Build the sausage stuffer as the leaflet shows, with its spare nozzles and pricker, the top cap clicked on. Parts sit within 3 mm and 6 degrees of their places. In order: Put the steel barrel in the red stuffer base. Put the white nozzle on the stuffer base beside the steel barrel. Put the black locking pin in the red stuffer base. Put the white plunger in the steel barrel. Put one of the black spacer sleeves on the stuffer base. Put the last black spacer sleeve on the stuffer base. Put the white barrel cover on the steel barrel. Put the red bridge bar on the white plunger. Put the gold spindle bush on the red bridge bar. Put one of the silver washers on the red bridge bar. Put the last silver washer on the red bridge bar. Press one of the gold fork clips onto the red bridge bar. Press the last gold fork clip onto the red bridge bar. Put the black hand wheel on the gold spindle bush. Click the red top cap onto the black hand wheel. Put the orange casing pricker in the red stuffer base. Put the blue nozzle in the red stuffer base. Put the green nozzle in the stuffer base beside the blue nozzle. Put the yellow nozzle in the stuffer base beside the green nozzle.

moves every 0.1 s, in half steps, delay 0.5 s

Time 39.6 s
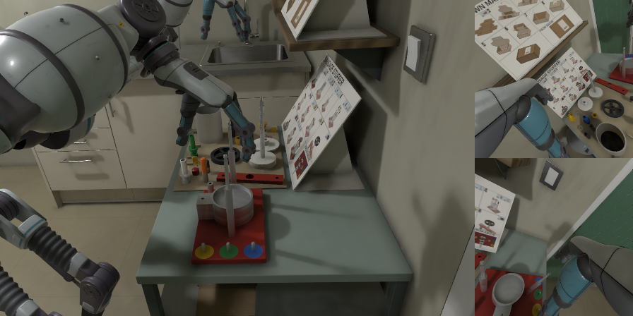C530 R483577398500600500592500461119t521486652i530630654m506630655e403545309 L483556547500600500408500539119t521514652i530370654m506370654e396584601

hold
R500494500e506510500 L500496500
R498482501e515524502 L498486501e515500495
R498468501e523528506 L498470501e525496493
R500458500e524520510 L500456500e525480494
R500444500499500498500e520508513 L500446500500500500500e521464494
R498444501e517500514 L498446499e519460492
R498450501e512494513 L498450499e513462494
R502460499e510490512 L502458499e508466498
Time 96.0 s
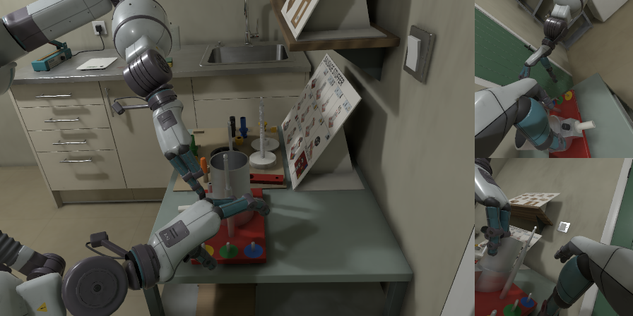C530 R490611370555567549564428526119t521486652i530630654m506630654e347580279 L466608417531595509468502595077t521499655i524383656m506420643e411513538

L488494514503498491500t500498501i500499500m500502500
L473486529507498481500t500495502i500502500m500506500
L462476549510496470500t500492502i500506500m500509500
L463472563512496465500t500490501i500509500m500511500
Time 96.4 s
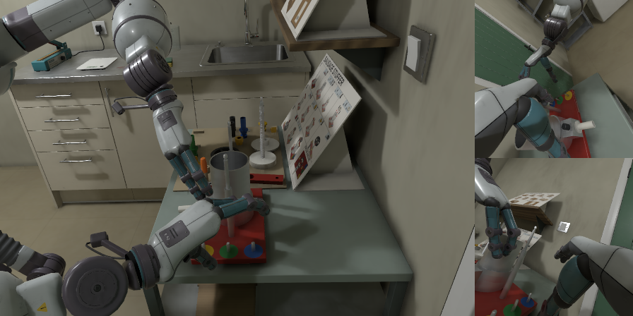C530 R490611370555567549564428526119t521486652i530630654m506630654e347580279 L466607417531595509468502595119t521514652i530375655m506371655e412513538

L475474570514494462500t500489500i500509499m500511500e472500552
L495478568514494462500t500490500i500509500m500511500e476502545
L518484566514492462500t500491500i500509500m500511500e482508537
L532488566516492462500t500491500i500510500m500511500e486512531
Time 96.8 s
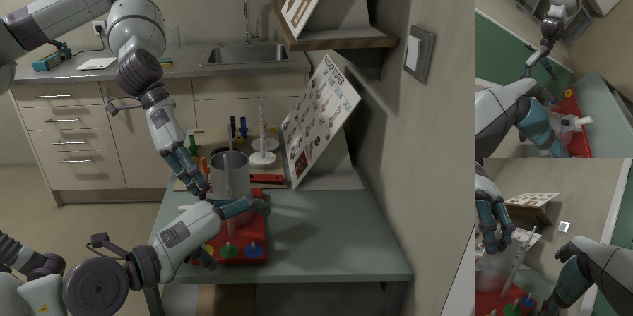C530 R490611370555567549564428526119t521486652i530630654m506630654e347580279 L463605423542590513467501594112t522509653i530378655m506376655e409513544

L544492570518492463500t500490500i500509500m500511500e489516526
L555490571518492463500t500491500i500509500m500511500e490518524
L562494569518490463500t500491500i500510500m500511500e496520520
L566496566518490463500t500491500i500511500m500511500e501524510
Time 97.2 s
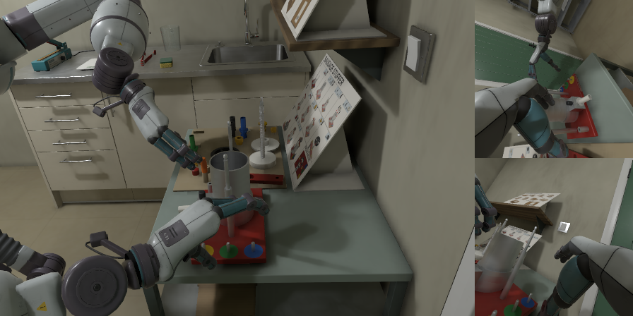C530 R490611370555567549564428526119t521486652i530630654m506630654e347579279 L462599437563574523463503593086t522496654i530390655m506390655e403514554

L569498563519490465500t500491500i500506500m500505500e504522505
L572498558519490465500t500491500i500506500m500505500e506546513
L571500556521490465500t500499499i500504499e510566512
L571502556521490465500t501489498i500512498m500507499e511558507
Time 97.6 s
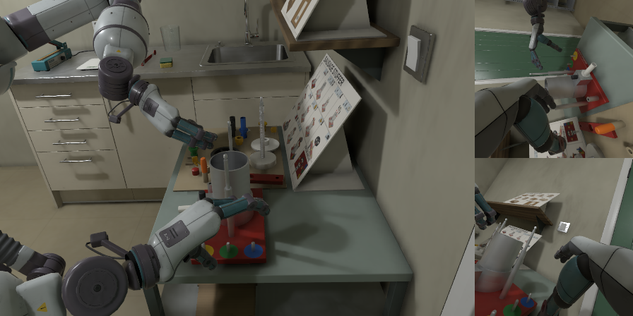C530 R490611370555567549564428527119t521486652i530630654m506630654e347580279 L473596452578552535459502591062t522485654i530402655m506403655e401518559

L568502553519490467500t500499500i500501500m500501500e509546503
Re500502500 L561506544517492472500t500498500i500501500m500501500e506556507
L548514534511494482500t499501501i500495501m500498500e504552507
L532518524505498490500
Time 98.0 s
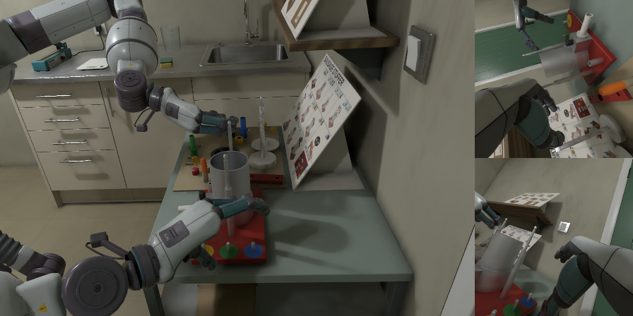C530 R490611370555567549564428526119t521486652i530630654m506630654e347580279 L487595465585527546452501588044t522476654i529411655m506411655e402527562

L516512510
L505506503
hold
hold
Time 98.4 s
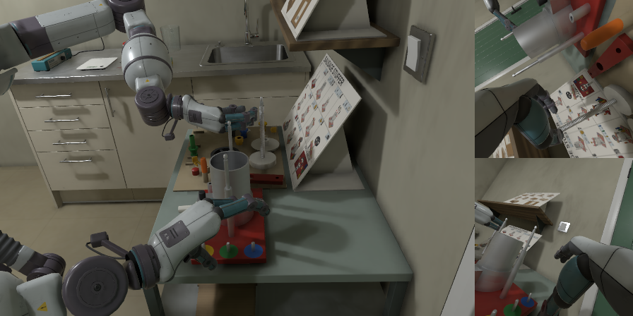C530 R490611370555567549564428526119t521486652i530630654m506630654e347580279 L500595475585505553447500585039t522473653i529414654m506413655e404537563

hold
hold
L517520514502498501500t500495500i500504500m500503500
L530538524t500493500i500506500m500505500
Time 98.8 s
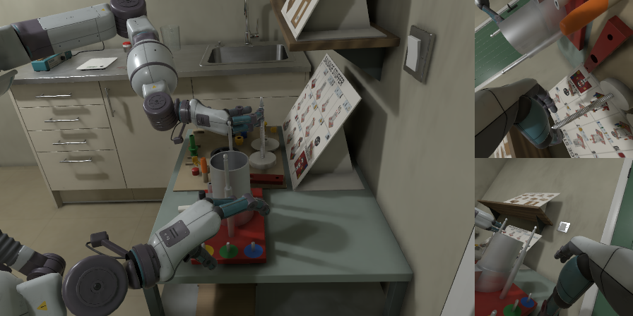C530 R490611370555567549564428526119t521486652i530630654m506630654e347580279 L502597476585503552448501585040t521472654i529412655m506412654e404539563

L530540524
L521524515t500495500i500506500m500505500e502510499
L510510505t500495500i500506500m500505500e501502498
Lt500495500i500506500m500505500e501496498
L498498501t500495500i500506500m500505500
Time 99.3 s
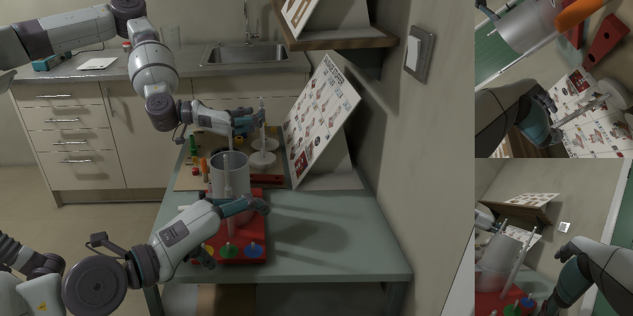C530 R490611370555567549564428526119t521486652i530630654m506630654e347580279 L505600479585503553447499585033t521469654i529415655m506415654e404541563

Lt500495500i500506500m500505500
Lt500495500i500506500m500505500
Lt500495499i500501499m500505500
Lt500499499m500505500
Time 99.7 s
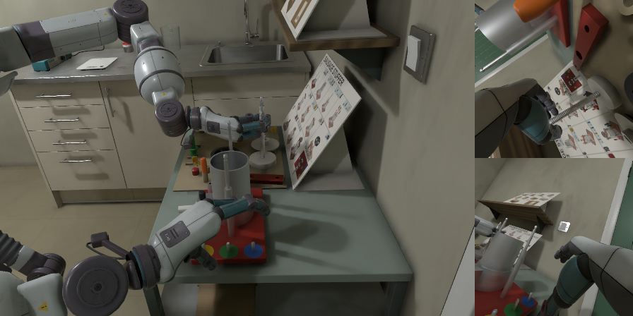C530 R490610370556567549564428526119t521486652i530630654m506630654e347579279 L508603481585503553447500585020t522462654i529422655m506421654e404542563

Lt500496499i500505499m500501500
Lt500490497i500510498m500502498
Lt501483495i500513496m500503497
Lt502481494i500513495m500505497
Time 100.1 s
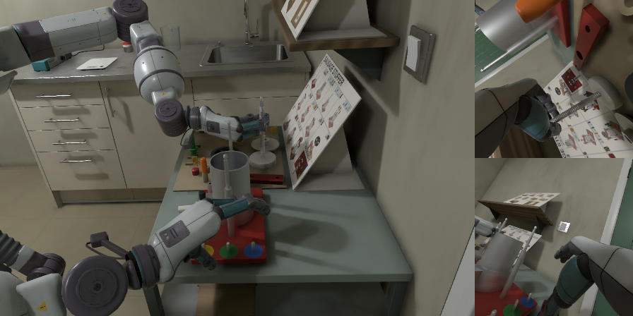C530 R490611370555567549564428526119t521486652i530630654m506630654e347580279 L507604481585503553447499585011t522458654i529427655m506426655e405542563

Li500512496
L499496498
L501480496
L502460491500502500500
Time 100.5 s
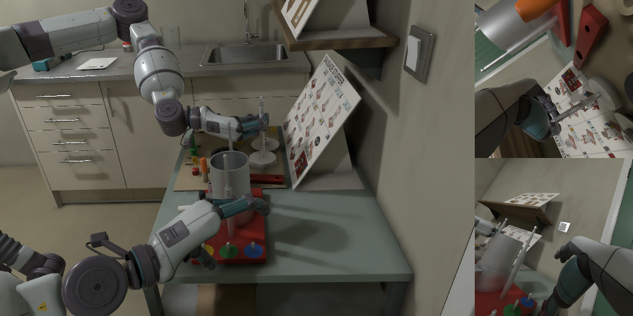C530 R490611370555567549564428526119t521486652i530630654m506630654e347580279 L507604481585503553447499585009t521458653i530428655m506427654e404542563

L503434476499506498500e497464497
L502418458499510498500e500454494
L501410441499512498500e502454487
L499416435499512498500e504460484
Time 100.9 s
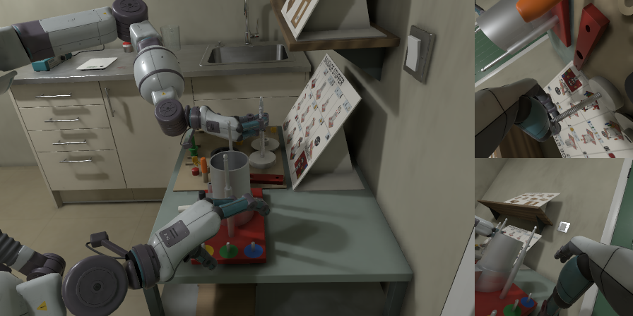C530 R490611370555567549564428527119t521486652i530630654m506630654e347580279 L507603480585504553447499585009t522457653i531428655m506428654e404542563

L498414430499514496500e506454477
L494422425499514498500e507456475
L492424419499514498500e511460467
L489430416498514499500e512464465
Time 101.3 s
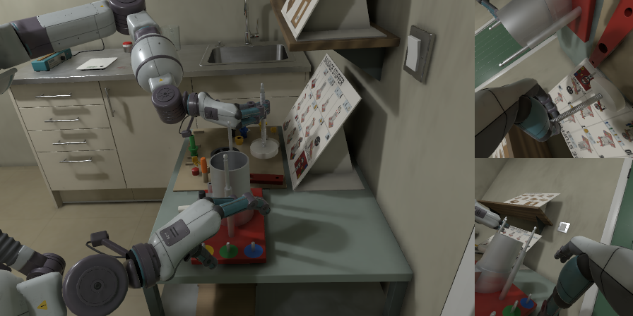C530 R490611370555567549564428527119t521486652i530630654m506630654e347579279 L508588473588503548452500588009t522457653i531428655m506428654e404534562

L486438410498516499500e513462461
L486442412499516498500e513462459
L487450416500518500500e511472466
L486458427500520500500e505476475
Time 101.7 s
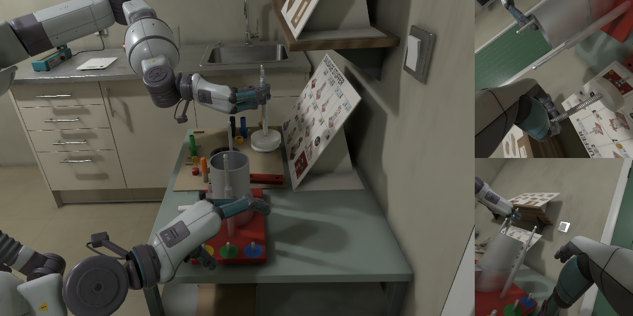C530 R490611370555567549564428527119t521486652i530630654m506630654e347580279 L508572457592502540460501592009t522457653i531429655m506427654e406525556

L471472438501518502500e501476483
L449484442501516504500e501480483
L428496442503514503500e502482480
L421502444503510503500e504482478
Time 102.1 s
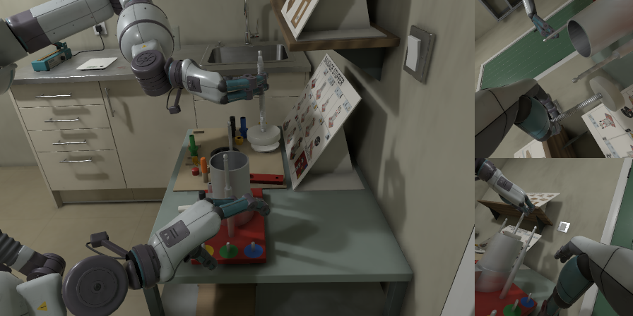C530 R490611370555567549564428526119t521486652i530630654m506630654e347580279 L505560439596502529471502596009t522457653i531429655m506427654e408518548

L429504452502506501500e506484477
L448508466501504502500
L474518483
L490526495
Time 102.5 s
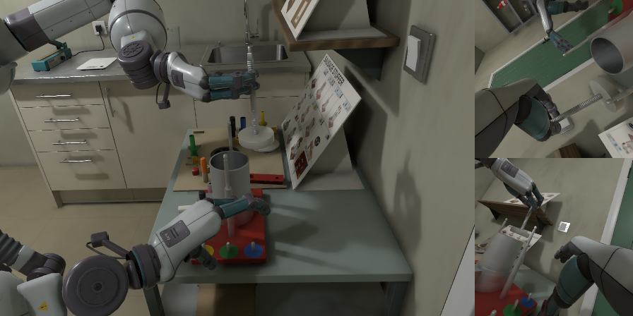C530 R490611370555567549564428527119t521486652i530630654m506630654e347580279 L496557426598503518482501598009t522457653i531429655m506428654e409514545

L500520500
hold
L500498500
hold
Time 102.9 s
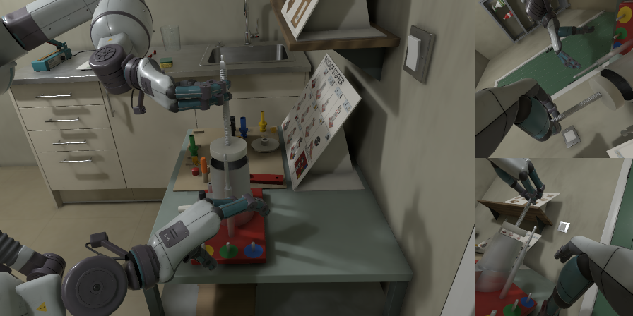C530 R490611370555567549564428526119t521486652i530630654m506630654e347580279 L485559418599505515485500599009t522457653i531429655m506427654e410513541

hold
hold
hold
L500500500
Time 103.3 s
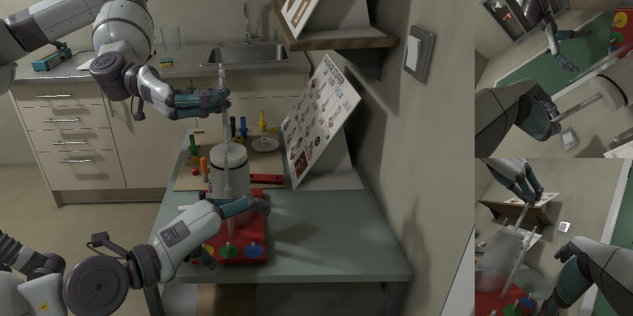C530 R490611370555567549564428527119t521486652i530630654m506630654e347580279 L485562418599505515485500599009t522457653i531429655m506428654e411515540

L500500500499500502500
hold
L501500502
L501504502
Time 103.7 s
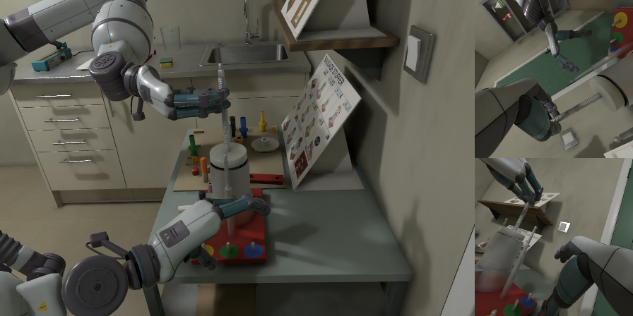C530 R490611370555567549564428527119t521486652i530630654m506630654e347580279 L485562418599505515485500599009t522457653i531429655m506427654e411515540

L500508500
L500510500e502502499
Le501500498
hold
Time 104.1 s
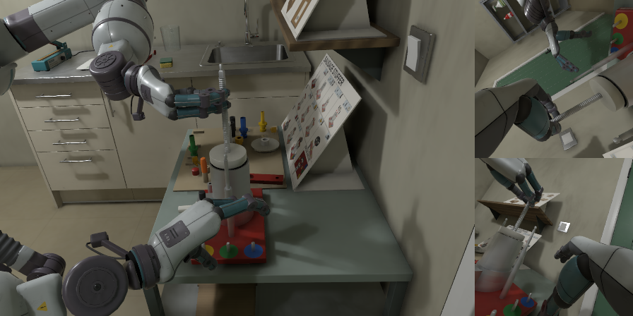C530 R490611370555567549564428526119t521486652i530630654m506630654e347580279 L485562418599506515485500599009t522457653i531429655m506427654e411515541

hold
hold
hold
L500524500
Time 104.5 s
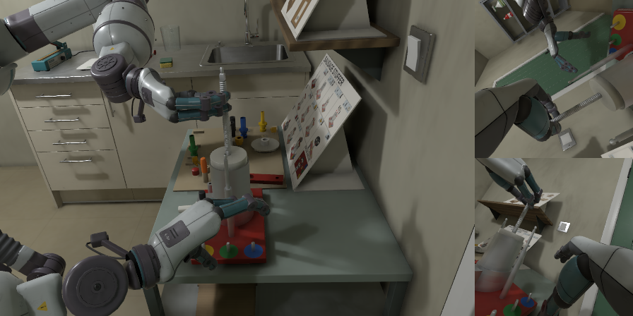C530 R490611370555567549564428526119t521486652i530630654m506630654e347580279 L486564418599506515485500599009t522457653i531429655m506428654e411516540

L500552500e513536496
L500576500e518546490
L500578500t501483494i499513495m500504499e518552490
L500580500e517558495
L501576502e515554493
L499558502e512540492
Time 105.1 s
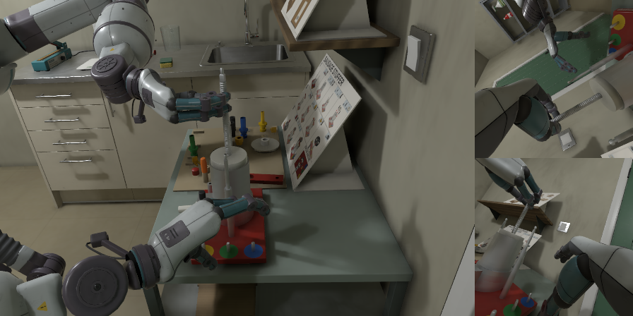C530 R490611370555567549564428526119t521486652i530630654m506630654e347580279 L485567418599506515485500599009t522457653i531428655m506428654e413520540

L498538501e507526494
L499514498e503510497
Le501504502
hold
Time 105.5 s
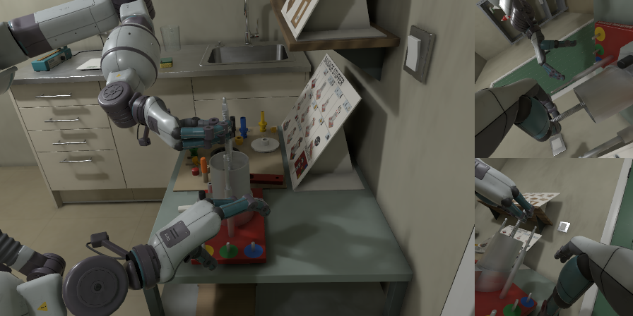C530 R490611370555567549564428526119t521486652i530630654m506630654e347580279 L486583418599506515485500599009t522457653i530429655m506428654e416531538

hold
hold
hold
L500502500498500501500t500491498i499506498m500502499
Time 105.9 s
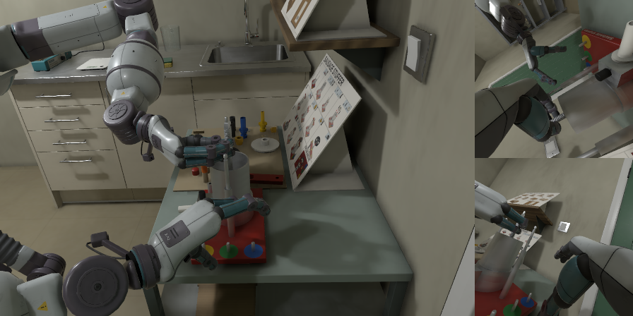C530 R490611370555567549564428527119t521486652i530630654m506630654e347580278 L486590418599505515485500599009t522457653i530429655m506428654e417534538

L500504500t499500500i500501500m500501500
Lt500501500i500499500m500499500
L501500502
L502498501t501500500i500499500m500498500
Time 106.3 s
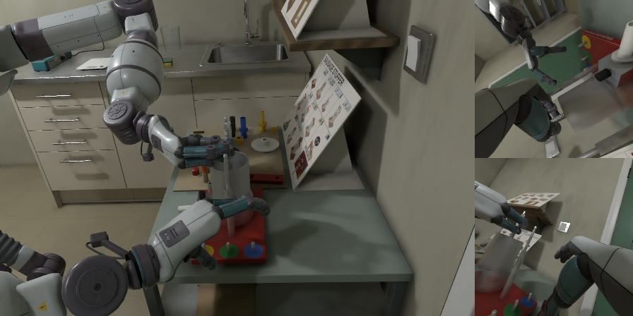C530 R490611370555567549564428526119t521486652i530630654m506630654e347580279 L486590418599506515485500599009t522457653i530429655m506428654e417534538

L498496501t501501500i500499500
L485490498t501505500i500495500m500495500e499482498
L471480494502500499500t500509499i500489499m500492500e497476497
L460470493t500510500i500486499m500489500e497474497
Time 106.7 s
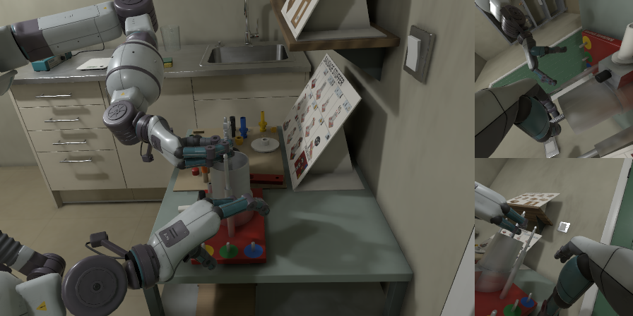C530 R490611370555567549564428526119t521486652i530630654m506630654e347580279 L485590418599506515485501599012t521459653i530427655m506427654e417535538

L457470494i500491500e496480501
L463466494t500503500i500497500e496476499
L472474498e496478499
L487484498e498486499
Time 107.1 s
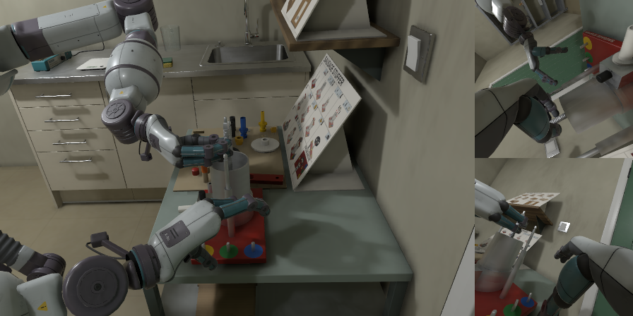C530 R490611370555567549564428527119t521486652i530630654m506630654e347580279 L483588418599506514485501599021t522463653i530422655m506422654e417532538

Le499494498
hold
hold
L500500500
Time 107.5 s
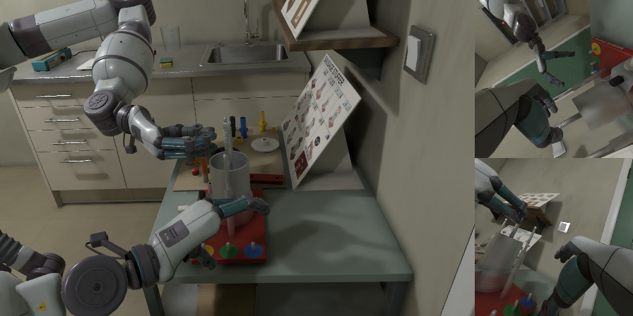C530 R490611370555567549564428527119t521486652i530630654m506630654e347580279 L475582417599506515485500599036t522470653i530414655m505414654e416528538

hold
hold
L500498500
hold
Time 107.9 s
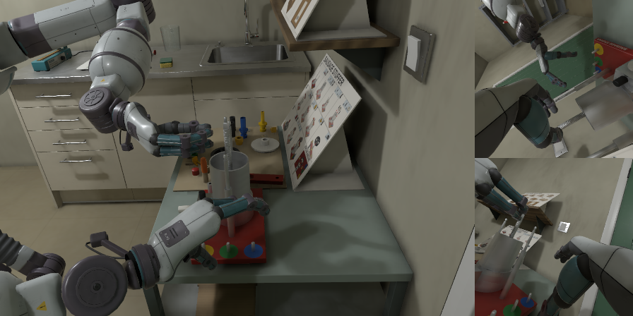C530 R490611370555567549564428526119t521486652i530630654m506630654e347580279 L475581417599506515485500599036t522470653i530414654m505414654e416527538

hold
hold
Lt499502501i499498501m500501500
Lt499511502i498487503m501509495
Lt499525502i495476502m502526473
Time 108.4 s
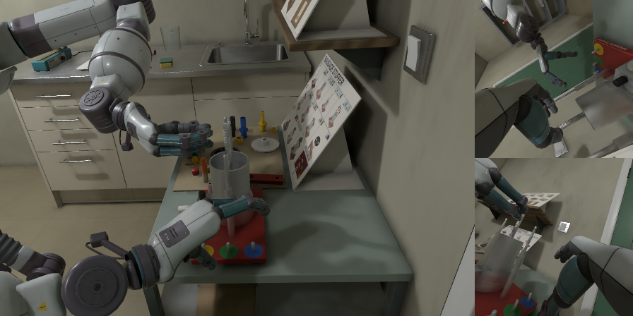C530 R490611370555567549564428526119t521486652i530630654m506630654e347580279 L475581417599506515485500599036t522470653i530414654m505414654e416527538

Lt500536499i493465498m502528455
Lt501530498i493469496m500518452
Lt501521497i497480496m500507470
Li498493498m501503488
Lm501502492
hold
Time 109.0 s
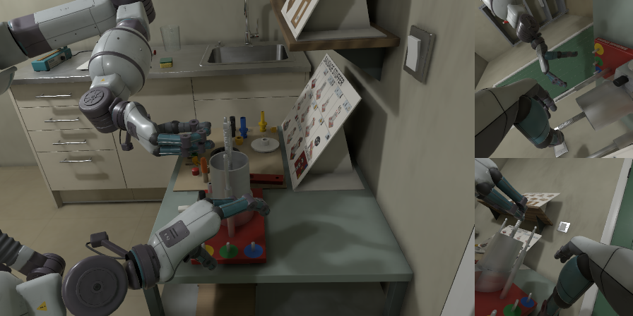C530 R490611370555567549564428526119t521486652i530630654m506630654e347580279 L475581417599506515485500599051t521486655i527396657m509433638e416527538

L498502509499498504500t500496501i500504501
L495504526498494513500t500492501i500507501
L494506550496488520500t500489501i500509501
L492510569493484527500t500489500i500510500e473480548
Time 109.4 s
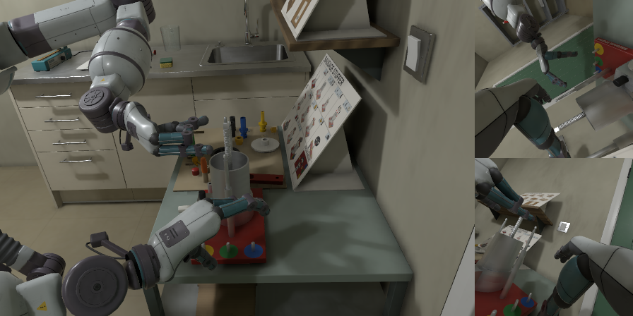C530 R490611370555567549564428526119t521486652i530630654m506630654e347580279 L475581417599506515485500599084t522513652i522371653m508446599e416527538

L493514579493482531500t500489500i500510500
L494514583491480534500t499489500i499510500
L496514583489480534500t499489500i499510500e461488560
L497516582489480534500t500489500i500511500e460486560
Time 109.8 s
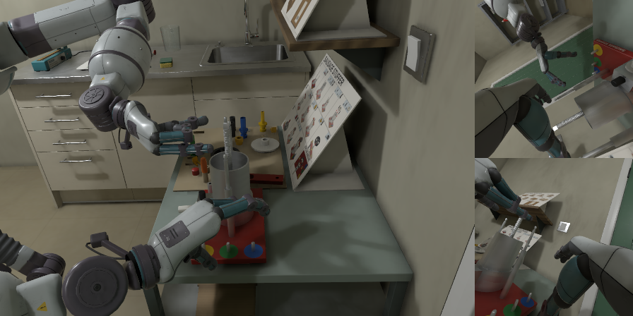C530 R490611370555567549564428526119t521486652i530630654m506630654e347580279 L474582420598511517482500598075t522507653i522377654m509446593e414526542

L499516582487480533500t500489500i500511500e457488559
L502518583487480533500t500490500i500511500e457496557
L504518582486480531500t500491500i500506500e456498555
L508514581484480530500t500498500i500505500e454500556
